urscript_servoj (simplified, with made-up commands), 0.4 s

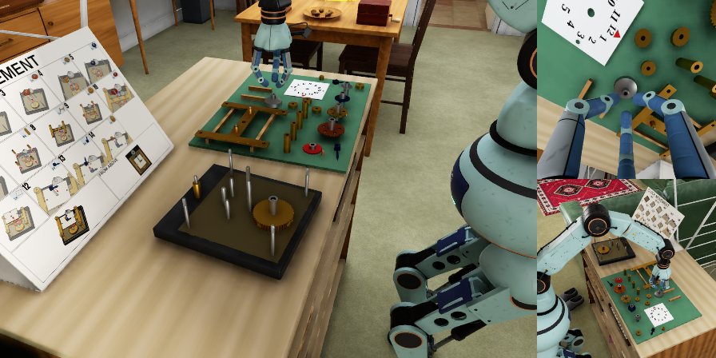R joints 15 35 85 3 52 -113, 532 -144 76, 0 1 -100, -11 99 1, 23, tips 0 -20 147, 17 9 146, -17 10 146. Torso joints 268. Base. Camera 240 786 500, 25 -75 -61, -95 -31 -1
servoj([0.2609, 0.6093, 1.4881, 0.0574, 0.9051, -1.9734])
rq_move(214)
set_thumb([0.000, -0.020, 0.147])
set_index([0.017, 0.009, 0.146])
set_middle([-0.017, 0.010, 0.146])
set_torso([0.268])
set_base([0.000, 0.000, 0.0000])

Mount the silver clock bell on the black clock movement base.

servoj([0.2620, 0.6140, 1.4870, 0.0542, 0.8986, -1.9740])
set_thumb([0.000, -0.019, 0.147])
set_index([0.016, 0.009, 0.146])
